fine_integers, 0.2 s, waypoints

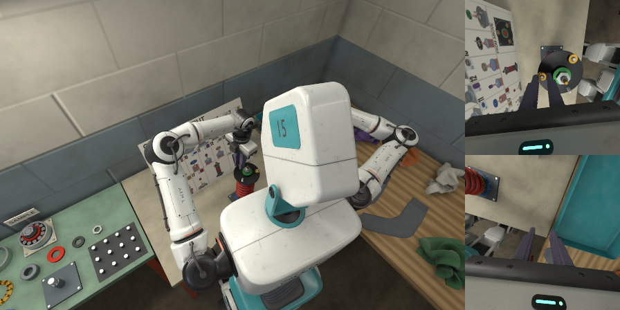R 371 -349 1027, 0 0 -100, 36 -93 0, 36. L 405 -48 1030, 0 0 -100, -95 -30 0, 19. Base. Camera -102 238 1856, 54 -27 -80, -42 -91 2
37144,-34937,102748,30864,5668,-51,3553,40535,-4788,102963,25300,-18570,-53,1872,0,0,0

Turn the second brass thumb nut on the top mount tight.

37149,-34981,102701,30876,5691,-67,3553,40497,-4818,102841,24748,-19295,-71,929,31,2,-6
